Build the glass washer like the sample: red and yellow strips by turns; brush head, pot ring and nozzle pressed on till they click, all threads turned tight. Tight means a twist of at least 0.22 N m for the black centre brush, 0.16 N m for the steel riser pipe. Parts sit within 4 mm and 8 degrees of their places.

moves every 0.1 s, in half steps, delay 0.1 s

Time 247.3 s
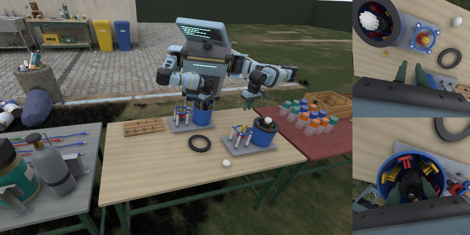C536 R559674517499600500421499438050e484607506 L620645472501600501406501467023e687595510

R500500500500616500500
R500500500500614500500
R500500500500612500500
R501500502500614500500
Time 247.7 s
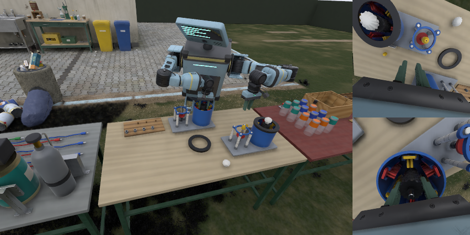C536 R559674517499600500402499520049e484610506 L620645472501600501406501467023e687595510

R501500502500616500500e501508502
R501500502500616500500
R502500499500614500500
R502500499500614500500
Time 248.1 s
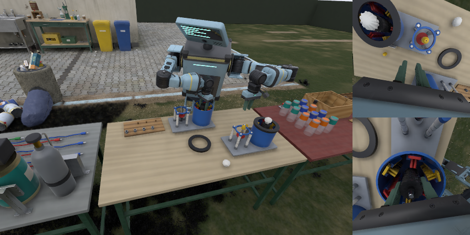C536 R559674517499600500452499588049e483613506 L620644472501600501406501467023e687595510

R502500499500614500500
R502500499500614500500
R502500499500616500500
R502500499500616500500
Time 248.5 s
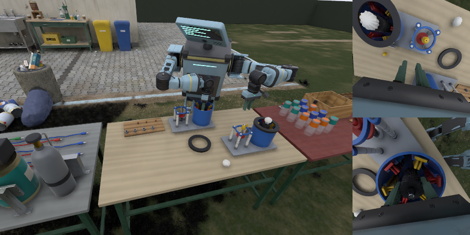C536 R559674517499600500535500594049e483617507 L620645472501600501406501467023e687595510

R502500499500614500500e501512502
R502500499500614500500
R502500499500616500500
R502500499500614500500
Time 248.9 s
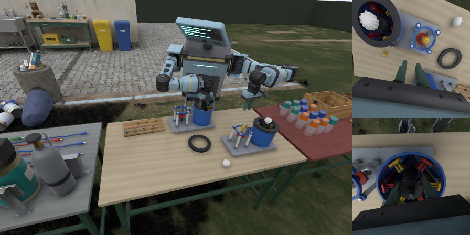C536 R559674517499600501594501534049e483621508 L620645472501600501406501467023e687595510

R502500499500616500500
R502500499500616500500
R502500499500614500500
R502500499500606500500
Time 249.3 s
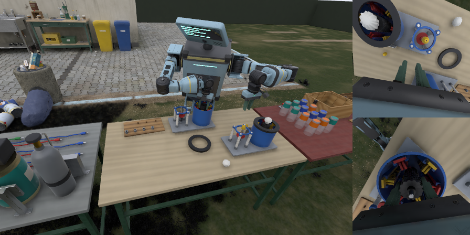C536 R559674517499600500586501450049e483626509 L620644472501600501406501467023e687595510

R500500500500566500500
R500500500500522500500
R500500500500504500500
hold
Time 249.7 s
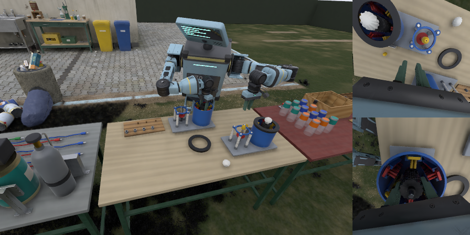C536 R559674517499600500551501414049e484630510 L620645472501600501406501467023e687595510

R500500500500492500509
R500500500500452500500
R500500500500410500500
R499500498500392500500
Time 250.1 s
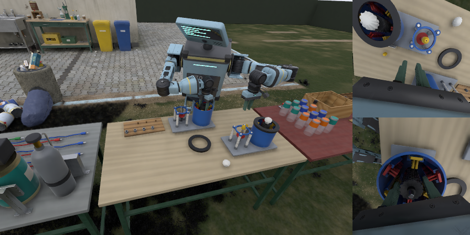C536 R559674517499600500563501423058e484629510 L620645472501600501406501467023e687595510

R500498500500388500500e499468491
R500500500500388500500
R500500500500386500500
R500500500500388500500
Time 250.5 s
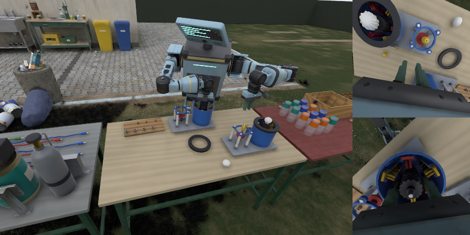C536 R559674517499600500600501495058e483623508 L620645472501600501406501467023e687595510

R500500500500388500500
R500500500500388500500
R500500500500386500500
R500500500500388500500
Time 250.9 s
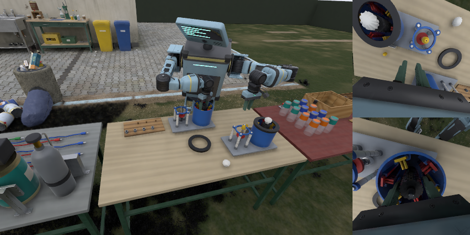C536 R559674517499600500569500572058e483619507 L620645472501600501406501467023e687595510

R500500500500388500500
R500500500500386500500
R500498500500388500500
R500500500500388500500
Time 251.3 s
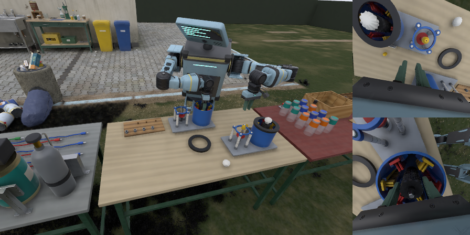C536 R559674517499600500490500600058e483615507 L620645472501600501406501467023e687595510

R500500500501388502500
R500500500501388502500
R500500500502386499500e502480499
R500500500502386499500
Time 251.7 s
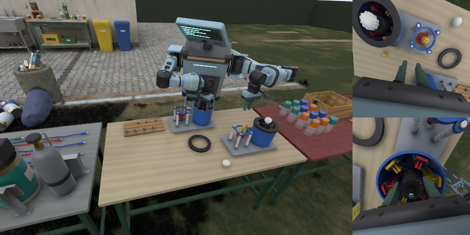C536 R559674517499600500419499559058e484612506 L620645472501600501406501467023e687595510

R500500500500388500500
R501500502500388500500
R500500500500396500500
R500500500500434500500
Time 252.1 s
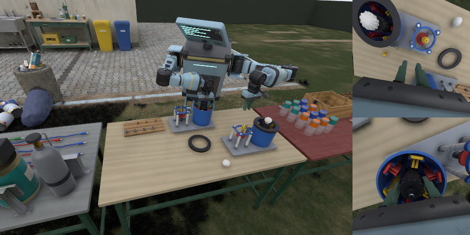C536 R559674517499600500403499477058e484608506 L620645472501600501406501467023e687595510

hold
hold
R500500500500500500500
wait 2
R500500500500548500488
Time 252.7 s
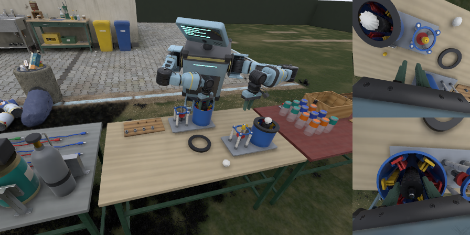C536 R559674517499600500413499450058e484608506 L620645472501600501406501467023e687595510

R500500500500596500500
R499500498500612500500
R502500499500612500500
R502500499500614500500e498508501
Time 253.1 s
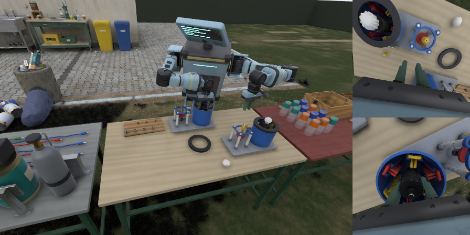C536 R559674517499600500400499504049e484610506 L620645472501600501406501467023e687595510

R500500500500612500500
R500500500500612500500
R500500500500612500500
R502500499500612500500
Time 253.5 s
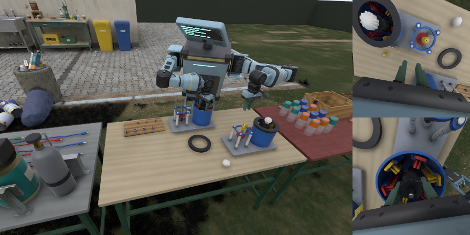C536 R559674517499600501438499578049e484612506 L620645472501600501406501467023e687595510

R502500499500614500500
R500500500498614501500
R500500500498614501500
R500500500500612500500e501512502
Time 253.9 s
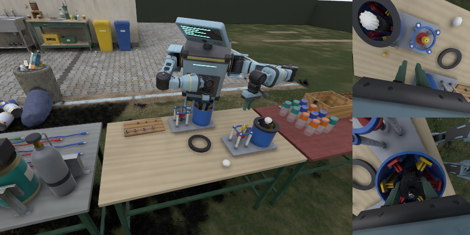C536 R559674517499600501518500598049e483616507 L620645472501600501406501467023e687595510

R502500499500610500500
R502500499500612500500
R502500499498614501500
R500500500498614501500
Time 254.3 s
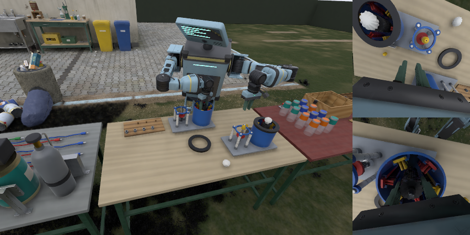C536 R559674517499600501586500551049e483620507 L620645472501600501406501467023e687595510

R500500500500614500500
R500500500500614500500
R502500499500612500500
R502500499500612500500e503518505
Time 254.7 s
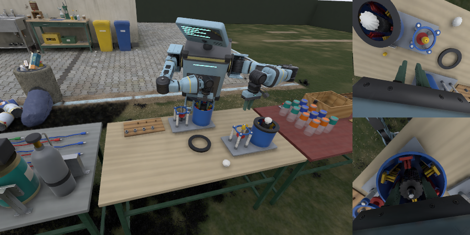C536 R559674517499600501595501468049e483625509 L620645472501600501406501467023e687595510

R502500499500606500500
R502500499500566500500
R502498499500522500500
hold
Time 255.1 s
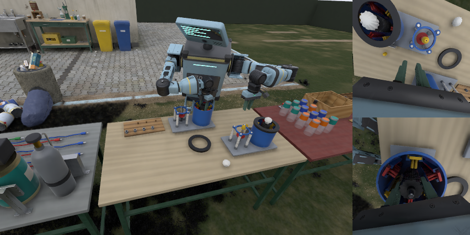C536 R559674517499600501552501415049e483629510 L620644472501600501406501467023e687595510

hold
R502498499500450500509
R502498499500400500500
R500500500500384500500
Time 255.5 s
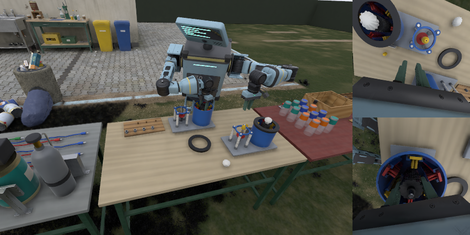C536 R559674517499600500563501422055e483628510 L620645472501600501406501467023e687595510

R498502501500384500500
R498500501500384500500
R500500500500384500500
R500500500500384500500
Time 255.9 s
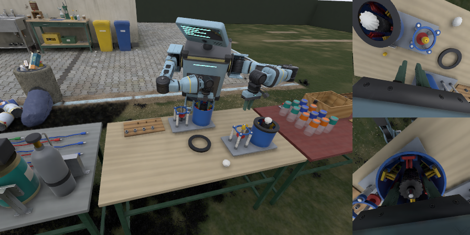C536 R559674517499600500600501499058e483623508 L620645472501600501406501467023e687595510

R500500500500384500500
R500500500500382500500
R500500500500390500500e501476495
R500500500500432500500
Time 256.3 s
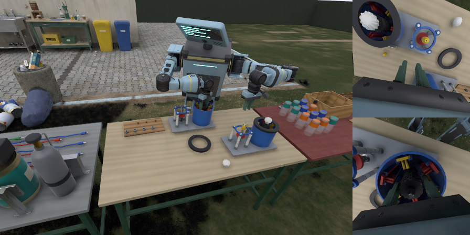C536 R559674517499600500564501577058e483619507 L620645472501600501406501467023e687595510

hold
hold
hold
R500500500500550500488
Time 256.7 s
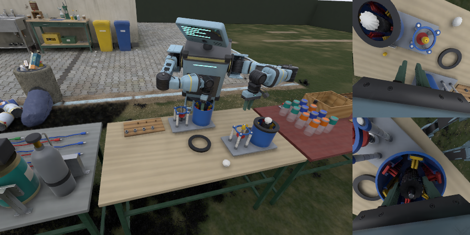C536 R559674517499600500538500592058e483616507 L620645472501600501406501467023e687595510

R500500500500598500500
R500500500500616500500
R500500500500618500500
R500500500500618500500
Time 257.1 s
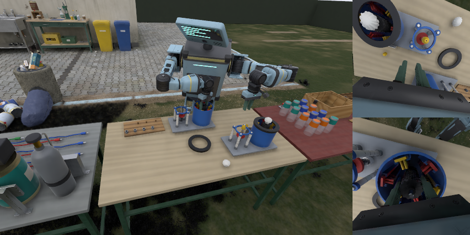C536 R559674517499600500583501556050e483620507 L620645472501600501406501467023e687595510

R500500500500456500500
hold
hold
hold
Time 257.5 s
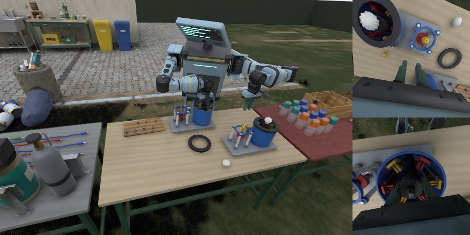C536 R559674516499600501589501546049e483621508 L620645472501600501406501467023e687595510

hold
R500500500500510500500
R500500500500520500500
R500500500500516500500
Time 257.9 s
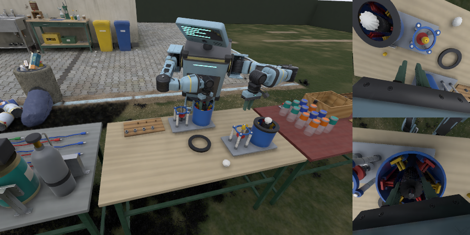C536 R559674516499600501586501551049e483620507 L620645472501600501406501467023e687595510

hold
hold
R500500500500502500511 L500500500500500500539
hold
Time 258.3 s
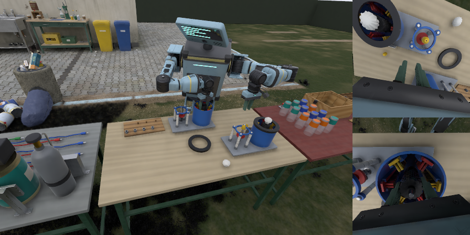C536 R559674517499600501589501546049e483621508 L620645472501600501406501467023e687595510

hold
hold
hold
hold
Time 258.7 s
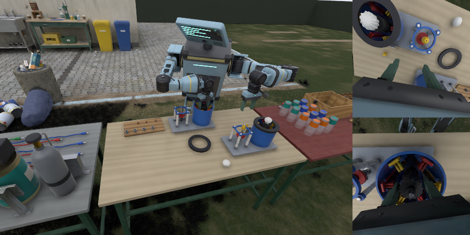C536 R559674517499600501589501545060e483621508 L620645472501600501406501467062e687595510

R500496500 L498502497
R500472500 L486512473496508500500
R498442501 L470522446492516502500
R486416499 L455534422488524503500
